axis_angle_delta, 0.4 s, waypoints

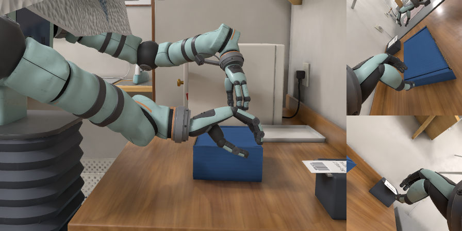R 590 -246 111, 75 5 -67, 66 4 75, 21, tips 13 22 105, 18 56 105, 3 56 106. L 571 113 123, 2 -4 -100, -42 91 -4, 36, tips 13 -15 105, 18 -64 105, 4 -64 105. Base. Camera 546 -1027 298, -12 98 -17, 99 12 0

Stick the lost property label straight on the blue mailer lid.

right position: 6.2 0.0 -3.0; rotation: 0.05 -1.00 0.02 11.7; gripper: 2.2; thumb: 0.0 -0.1 0.0; index: 0.0 0.0 0.0; middle: 0.0 0.0 0.0
left position: 0.1 -0.3 -0.1; rotation: -0.96 -0.18 -0.19 0.2; gripper: 3.6; thumb: 0.0 0.0 0.0; index: 0.0 0.1 0.0; middle: 0.0 0.0 0.0
base: 0.0 0.0 0.0
